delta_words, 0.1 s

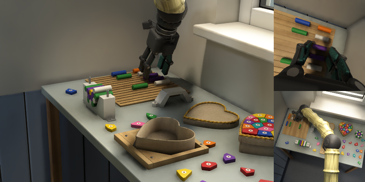R 61 448 1395, -19 91 37, 87 -1 48, 58. Camera 1295, 1 35 94, 100 -1 0

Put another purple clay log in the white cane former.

R down 11 tipaway 0
